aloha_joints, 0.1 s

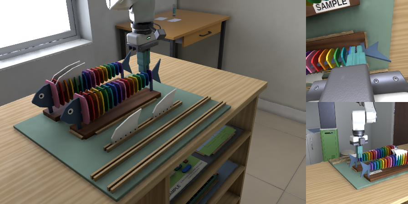R joints -62 70 103 65 -77 -70 -28, 825 225 907, 0 0 -100, 37 -93 0, 3. Torso joints 583. Camera 25 604 1259, 78 -40 -48, -47 -88 -2
[-1.089, 1.225, 1.800, 1.128, -1.343, -1.223, -0.494, 0.03, 0.583]

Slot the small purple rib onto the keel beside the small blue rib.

[-1.082, 1.209, 1.802, 1.107, -1.332, -1.210, -0.487, 0.00, 0.583]
